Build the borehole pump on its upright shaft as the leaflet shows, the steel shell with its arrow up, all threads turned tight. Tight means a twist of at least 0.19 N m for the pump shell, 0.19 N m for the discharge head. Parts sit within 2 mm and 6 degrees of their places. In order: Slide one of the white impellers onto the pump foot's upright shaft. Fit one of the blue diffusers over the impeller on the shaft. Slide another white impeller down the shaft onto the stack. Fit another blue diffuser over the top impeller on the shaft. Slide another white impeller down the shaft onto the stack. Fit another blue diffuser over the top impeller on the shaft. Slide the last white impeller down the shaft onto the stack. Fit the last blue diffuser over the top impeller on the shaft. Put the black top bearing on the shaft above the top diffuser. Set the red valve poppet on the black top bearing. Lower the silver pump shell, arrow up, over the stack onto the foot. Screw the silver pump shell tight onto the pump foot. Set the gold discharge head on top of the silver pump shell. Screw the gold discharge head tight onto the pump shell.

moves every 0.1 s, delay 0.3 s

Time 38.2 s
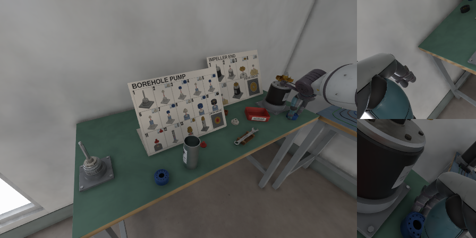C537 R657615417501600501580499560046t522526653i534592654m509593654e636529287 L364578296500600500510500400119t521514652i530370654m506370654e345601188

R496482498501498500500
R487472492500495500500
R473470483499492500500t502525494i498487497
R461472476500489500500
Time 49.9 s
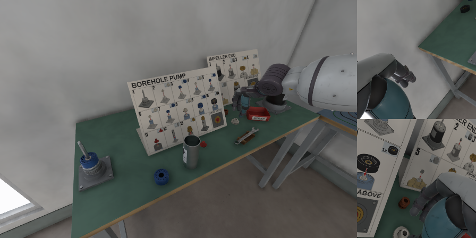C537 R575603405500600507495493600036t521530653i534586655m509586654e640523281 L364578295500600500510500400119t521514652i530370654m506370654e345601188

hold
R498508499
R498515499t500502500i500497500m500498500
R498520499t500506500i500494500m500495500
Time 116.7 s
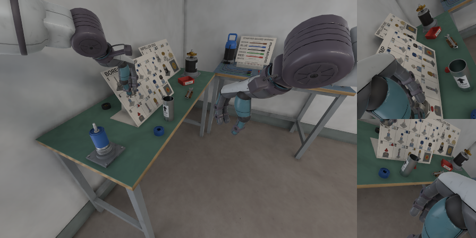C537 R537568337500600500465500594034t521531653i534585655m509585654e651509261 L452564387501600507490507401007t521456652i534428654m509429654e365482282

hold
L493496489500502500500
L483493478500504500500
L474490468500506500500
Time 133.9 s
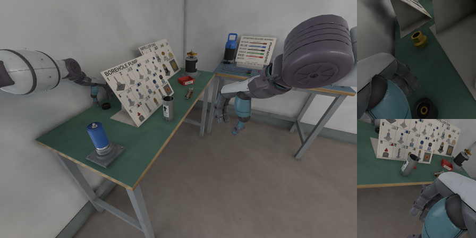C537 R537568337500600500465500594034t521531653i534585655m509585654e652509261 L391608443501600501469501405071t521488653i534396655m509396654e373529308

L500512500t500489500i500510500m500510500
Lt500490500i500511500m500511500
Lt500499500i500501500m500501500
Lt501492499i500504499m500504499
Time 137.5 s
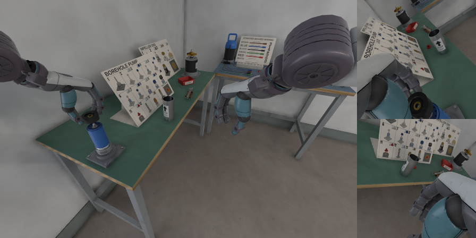C537 R537569337500600500465500594034t521531653i534585655m509585654e652509261 L424571352500600503464502407043t521473653i534409655m508410654e332515246

hold
L499502501
L499504500
L499505500
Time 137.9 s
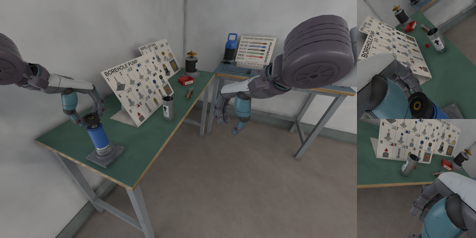C537 R537569337500600500465500594034t521531653i534585655m509585654e652509261 L425572352500600502463502407043t521473653i534409655m508410654e332515246

L499505499
L499505500
L500505500
L500505500
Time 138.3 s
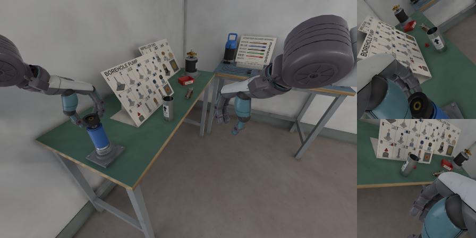C537 R537569337500600500465500594034t521531653i534585655m509585654e652509260 L424573352500600502463502407043t521473653i534409655m508410654e332516245

L500505500
L500505500
L500506500
L500506499
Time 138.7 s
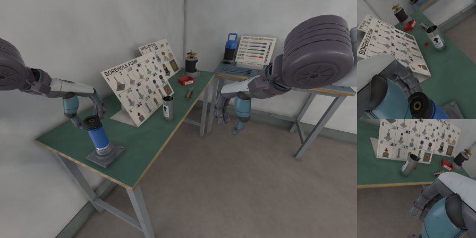C537 R537569337500600500465500594034t521531653i534585655m509585654e652509260 L424576352500600502463502407043t521473653i534409655m508410654e332516245

L499506500
L499504500
hold
hold
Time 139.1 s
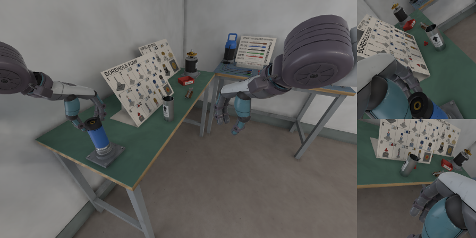C537 R537569337500600500465500594034t521531653i534585655m509585654e652509261 L424578352500600502463502407043t521473653i534409655m508410654e332517246

Lt501484497i498510498m500507498
L499502500500501500500t500495499i499503499m500502499
Lt500501500i500499500m500499500
hold
Lt500501500
Lt500501500i500499500m500499500
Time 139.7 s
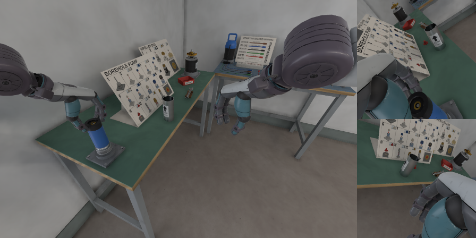C537 R537569337500600500465500594034t521531653i534585655m509585654e652509261 L424578352500600502463502407044t522473653i534408655m508410654e332517246

Lt500503500i500497500m500497500
Lt500508500i500493500m500492500
Lt500510500i500492500m500491500
Li499495500
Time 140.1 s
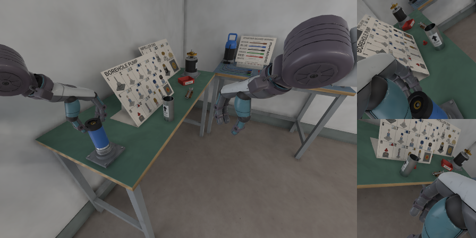C537 R537569337500600500465500594034t521531653i534585655m509585654e652509260 L424579352500600502463502407048t522475653i534406655m508408654e332517246

Lt500504500
hold
Rt500499501i500502501
Rt500489502i498513503m499491495
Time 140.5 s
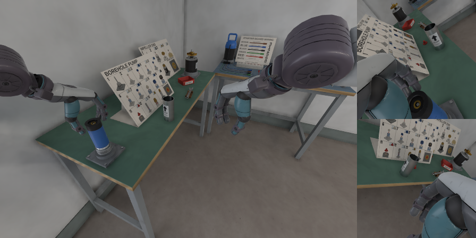C537 R537569337500600500465500594034t521531653i534585655m509585654e652509260 L424579352500600502463502407065t522484653i534398655m509399654e332517246

Rt500475502i495524502m498474473 Li500501500
Rt500463499i490536498m499472454
Rt501470498i494531496m501484452
Rt500478497i493520496m501495467
hold
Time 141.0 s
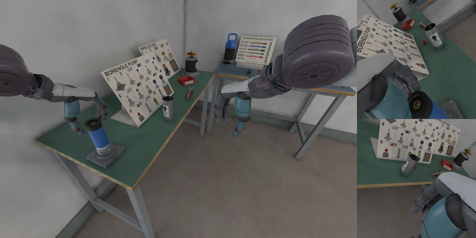C537 R537569337500600500465500594045t521520655i532598657m507573646e652509260 L424579352500600502463502407067t521486653i533398655m509398654e332517246

Rm501498494
hold
hold
R497498516500503500500t500507502i499498501m500500499 L500485500t500501501i500498500m501498501
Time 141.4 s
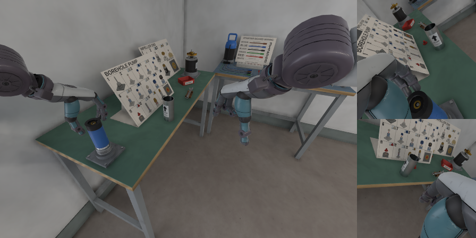C537 R537569337500600500465500594084t521488652i523628653m508555595e652509260 L424579352500600502463502407066t521486653i533399655m509398654e332517246

R494497532500506500500t500510501i499495501 L498470502
R489496547500509500500t500513501i499492501e476489532 L488463509500502500500t500501500
R485497554500510500500t500512500i500490501e470488537 L476469517499503500500
R481496558501511500500t500511500i500490500e465488540 L465479524499503500500
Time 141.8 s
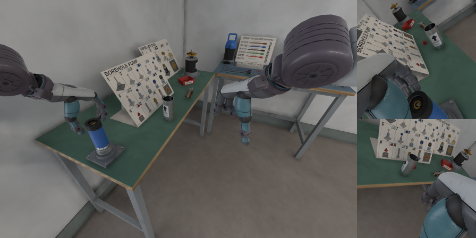C537 R537568339500600500466500594083t521487652i522628653m509554593e651509262 L424577352500600502463502407067t521486653i533399655m509398654e332517246

R479496558502512499500t500511500i500490500e462490541 L458489529499503500500
R478497557502512499500t500511500i500490500e460492540 L454498531499503500500
R476498556502511500500t500511500i500490500e457494539 L453502532499503500500
R474500555501511500500t500511500i500489500e456496537 L454506532500503500500
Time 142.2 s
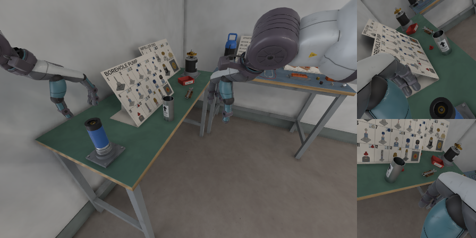C537 R532566359499600500479500598061t521503653i521615655m509554593e640504276 L416564357500600502460502408069t521487653i533397655m509397655e332515244

R473500555502511500500t500510500i500489500e453497536 L454507531500503500500
R472500554502512499500t500509500i501489500e450499535 L454508531500503500500
R472502553502512499500t500508500i501489500e448501533 L455509530500503501500
R470504553502511500500t500509500i501489500e445504532 L463509525500502501500
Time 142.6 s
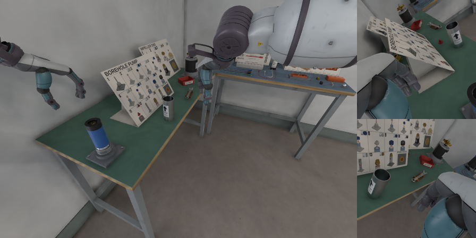C537 R522566382500600500494500600042t521516653i521602655m509554593e623502292 L398564370500600500456500410069t521487653i533397655m509397655e332515246

R470506553502511500500t500507500i500494500e443507530 L472507519500502501500
R469508552502511500500t500502500i500496500e439508528 L484503511
R469509551502512499500t500498500e436511525
R468513549502512499500t501503499i501493499m500500499
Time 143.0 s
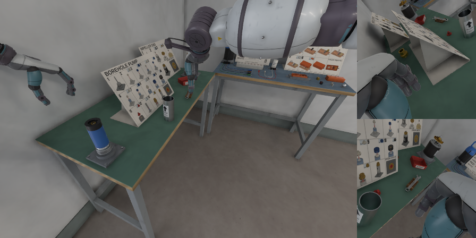C537 R511566403500600501510499599024t521527653i522589655m509554593e602502306 L381568382500600499452500412069t521487653i533397655m509397655e335513252

R468517548503512499500t500501500i500499500m499500500
R468524546503511499500t500502500i500498500
R470531543503511499500i500502500m500500501
R475541535502511499500e434548509
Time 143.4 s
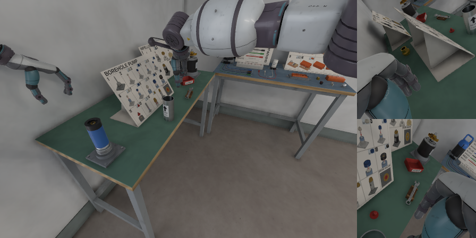C537 R499570423500600501526499597019t521529653i523584655m509554592e576507316 L376568385500600499451499413069t521487653i533397655m509397655e335513254

R482549525502511499500e446557505
R491558513502507499500e469557503
R497558505503503499500e489548502
R501550501e500540501
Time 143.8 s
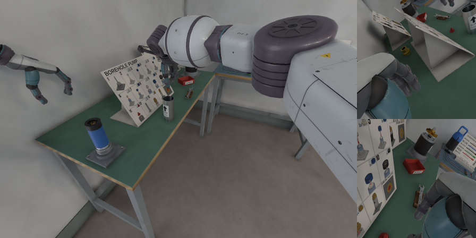C537 R487581440501600502540498591017t521531653i523583655m508554593e547521322 L377568385500600500451499413069t521487653i533397655m509397655e336513254

R501537500e500528501
R500520500501500500500
hold
hold
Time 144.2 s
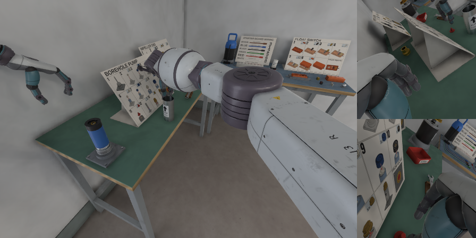C537 R484603443502600503546497589017t521531653i523584654m509554593e539541323 L377568385500600500451499413069t521487653i533397655m509397655e335513254

hold
hold
R500507499
R499513498t500502500
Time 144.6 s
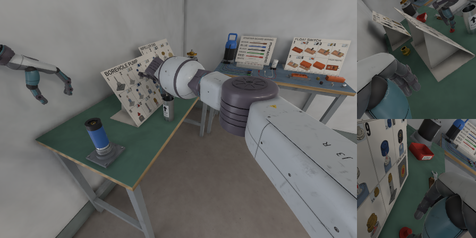C537 R484608443502600504546496588017t521531653i523584654m509554593e539545323 L377568385500600500451500413069t521487653i533397655m509397655e335513254

R499517498t500505500i500496500
R499514499
R500509499t500504500
Rt500504500i500496500
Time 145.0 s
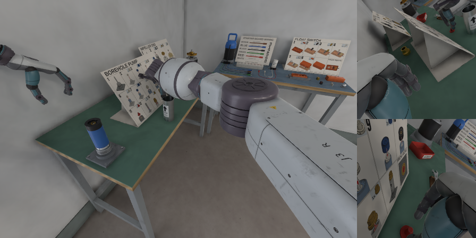C537 R484611443502600504546496588017t521532653i523584654m509554593e539546323 L377568385500600500451500413069t521487653i533397655m509397655e335513254

Rt500504500
Rt500504500i501496500
Rt500504500i501496500
Rt500504500i501496500
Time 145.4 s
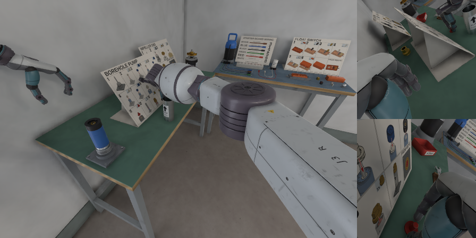C537 R484615442502600504546496589010t522537653i523579655m509554593e539548323 L377568385500600500451500413069t521487653i533397655m509397655e335513254

Rt500504500i500496500
Rt500504500i500496500
Rt500499500i500498500
Rt500503499i500498499m500500499
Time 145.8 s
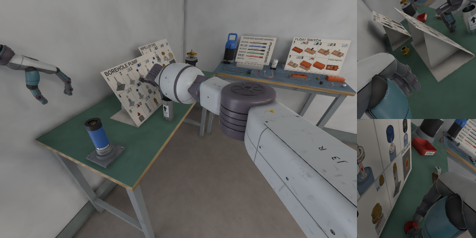C537 R484615443502600504546496589002t522542653i524575655m509554593e539548323 L377568385500600500451500413069t521487653i533397655m509397655e335513254

Rt500506498i501495498m500500496
Rt501507498i501495498
Rt501507498i501494498m500500496
R500492500m500500496
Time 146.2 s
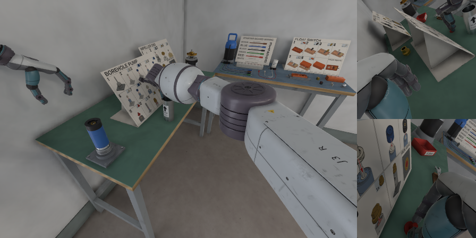C537 R484615443502600504546496588000t522542653i524573655m509554593e539548323 L377568385500600500451500413069t521487653i533397655m509397655e335513254

R500477500m500500496
R500460501m500500496
R500449500m500500496
R496447494499495500500
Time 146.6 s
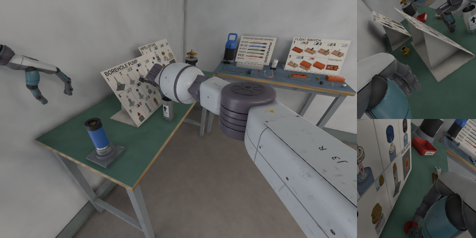C537 R484614442502600503546496588000t521544653i524572654m509554588e539547323 L377568385500600500451500413069t521487653i533397655m509397655e335513254

R489451484499489500500m500500496
R483459473500484500500
R476466464500482500500
R473472458499481500500m500501498
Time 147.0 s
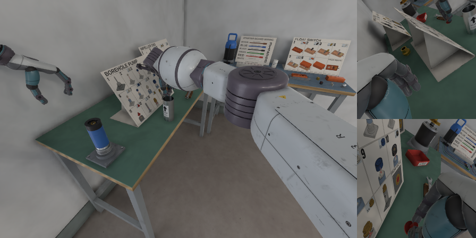C537 R483596442502600504545496589000t522544653i524572654m509555583e542537323 L377568385500600500451500413069t521487653i533397655m509397655e335513254

R470475455499481501500
R470478454499481501500e524491498
R469480454498481501500e518494498
R469483454498481500500
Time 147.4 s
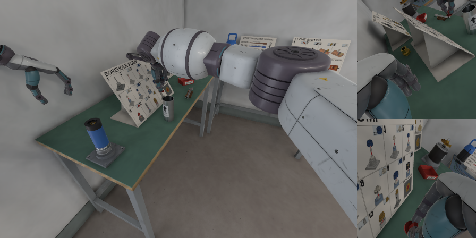C537 R475581429502600505523495597000t522544653i524572654m509555580e556528323 L377568385500600500451500413069t521487653i533397655m509397655e335513254

R468484454499481500500
R468485453499481501500
R468485453498480501500
R468487453498480500500
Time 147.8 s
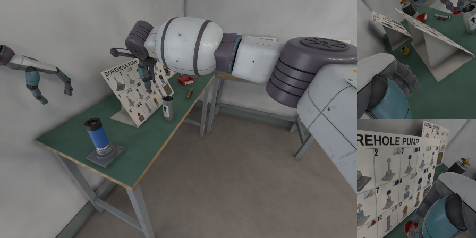C537 R462573411500600505497495600000t522544653i524572654m509556579e564525322 L377568385500600500451499413069t521487653i533397655m509397655e335513254

R468488453499481500500
R467490452499481501500
R467491452499481501500
R467494452499481501500
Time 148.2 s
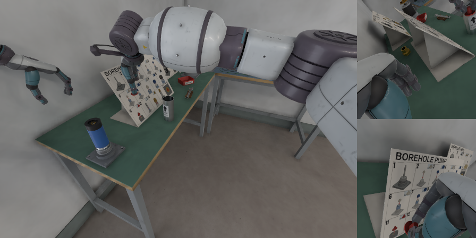C537 R450566392499600504470496595000t521544653i524572654m509556579e567522321 L377568385500600500451500413069t521487653i533397655m509397655e335513254

R467496451499481500500
R468502452499481500500
R468509454499481500500
R475516465499484501500
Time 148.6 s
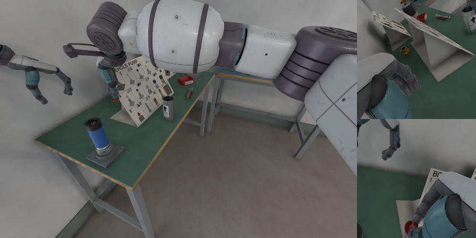C537 R437563373498600504447495584000t521544653i524572654m509556579e565521321 L377568385500600500451500413069t521487653i533397655m509397655e335513254

R485522478499489501500
R495520492499494501500
R499512498
R500503500499499500500
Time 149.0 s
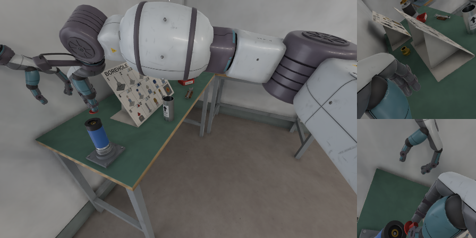C537 R424566354497600504426496567000t521544653i524572654m509556579e561525323 L377568385500600500451500413069t521487653i533397655m509397655e336513254

hold
hold
R500503500
R501507500
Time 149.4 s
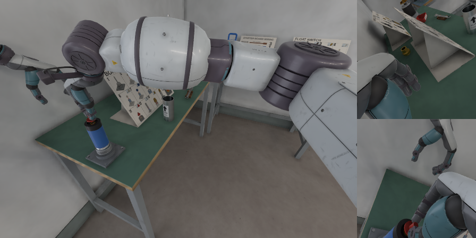C537 R423570353497600503424496564000t521544653i524572654m509556579e561527322 L377568385500600500451499413069t521487653i533397655m509397655e335513254

R501509500
R500508500t501504499i500496499
R500505499t500502500i500499500
Rt500499500i500501500
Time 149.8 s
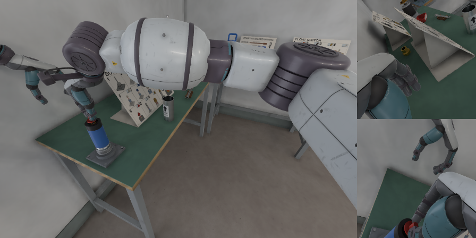C537 R423572353497600502423496564000t521544653i524572654m509556579e561528323 L377568385500600500451500413069t521487653i533397655m509397655e335513254

R500500500500501500500
Rt500499500i500501500
Rt500499500i500501500
Rt500497500i499503500
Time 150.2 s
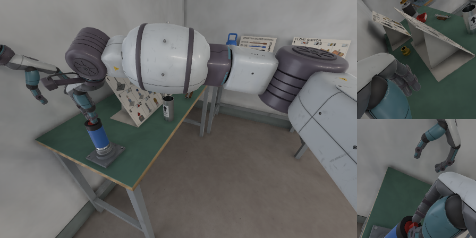C537 R423574352497600502423496564000t521544653i524573655m509556579e561529323 L377568385500600500451500413069t521487653i533397655m509397655e335513254

Rt500493500i499507500m500499503
Rt500491500i499508500m500497505
Rm500499509
Rm500500505
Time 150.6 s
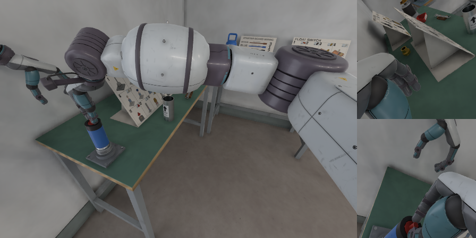C537 R423574352497600502424496565003t521542653i524575655m509556579e561529323 L377568385500600500451500413069t521487653i533397655m509397655e335513254

Ri500501500m500500503
R501493500i500501500m500500503 L508498500t500503500i500497500m500497500
R502481500 L523494499t500504500i500496500m500496500
R511473498500502500500m500500503 L539489499500501500500t500504500
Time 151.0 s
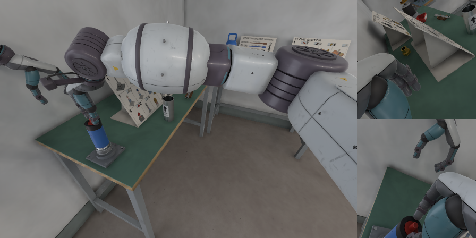C537 R423574352497600502424496565014t521533653i523582655m509554587e561529323 L377568385500600500451500413069t521487653i533397655m509397655e335513254

R526473494500504500500m500500503 L551487499i500498500
R541478491500506500500 L557486500501501500500e510485514
R551485490499507500500m500501502 L560487501501501500500
R554491490499507499500m500501502 L559488503500502499500
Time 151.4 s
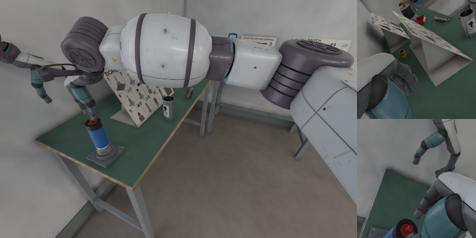C537 R425568352497600502425496566015t521533653i523584655m509554590e562526322 L385566385500600499451499413076t521490653i533394655m510393655e337510255

R555496490499507499500 L558489504
R555498489499506499500 L558490505500501499500
R556500490499506499500 L558491506501501500500
R556501490499507499500 L559492508501502500500
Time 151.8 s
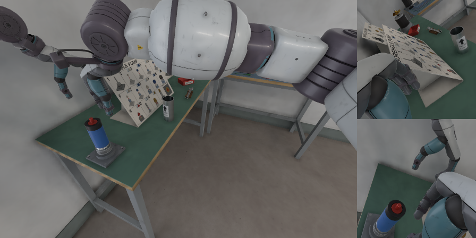C537 R443561349497600503431496572015t521533653i523584655m509554592e579522319 L408561385500600500449500414078t521491653i533393655m510393655e342503262

R556502491499507499500e548499478 L559494509
R555503491499507499500e547500476 L558496511500501499500
R555504492499507499500e548501473 L557497513
R556505492498507499500e547504471 L556500516501501500500
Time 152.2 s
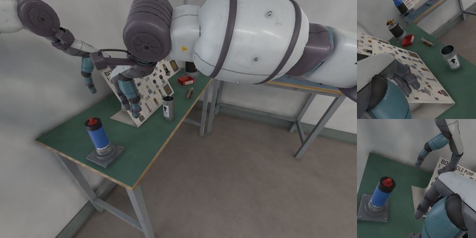C537 R465560344498600503438496578016t521533653i523584655m509554593e599522312 L431558387500600500447500415078t521491653i533393655m510393655e352493272

R556505493498507499500e544503469 L557502518501502500500
R556507493499506499500 L555508520
R555506494499506499500 L553510524501501499500e537505536
R555507495499507499500 L548517527501501499500e530525539
